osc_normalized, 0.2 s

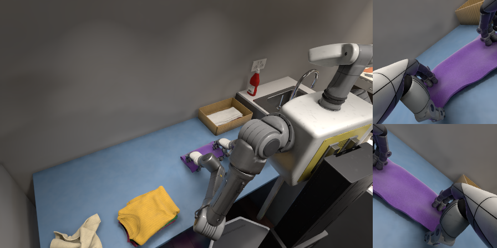R 478 58 24, 15 2 -99, 97 17 15, 59, tips 12 13 134, 25 89 135, 6 89 135, -11 89 131. L 444 243 24, 16 2 -99, -97 -16 -16, 59, tips 12 -13 134, 25 -89 135, 7 -88 135, -11 -89 131. Base. Camera -290 675 1081, 68 -33 -66, -39 -92 5

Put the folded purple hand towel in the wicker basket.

[0.002, 0.000, -0.007, 0.000, 0.000, 0.000, -0.15, 0.000, 0.000, 0.000, 0.000, 0.000, 0.000, 0.000, 0.000, 0.000, 0.000, 0.000, 0.000, 0.001, 0.000, -0.003, 0.000, 0.000, 0.000, -0.14, 0.000, 0.000, 0.000, 0.000, 0.000, 0.000, 0.000, 0.000, 0.000, 0.000, 0.000, 0.000, 0.000, 0.000, 0.000]
